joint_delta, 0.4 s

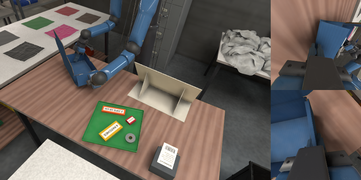R joints -21 -4 96 -10 -66 22, 490 -96 27, 47 0 -88, 1 -100 0, 13. L joints 24 15 72 41 -103 -19, 489 240 59, 1 -69 -72, 2 -72 69, 9. Torso joints 730. Base. Camera 760 1061 863, -45 -55 -70, -84 52 12

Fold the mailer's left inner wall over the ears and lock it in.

R502499479498522504496 L500501496509499501549 T499 B500500500
